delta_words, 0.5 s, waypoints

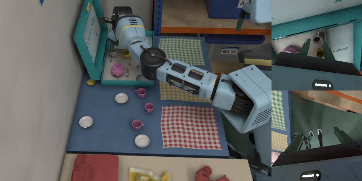R 547 782 1117, 0 100 0, 90 0 43, 110. L -109 870 1063, -25 96 12, 46 0 89, 43. Base. Camera 948, 0 75 66, 100 0 0

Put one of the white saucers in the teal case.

R right 0 L left 9 up 27 near 55 tipnear 1 ccw 1 tipright 3 open 31 B500500500
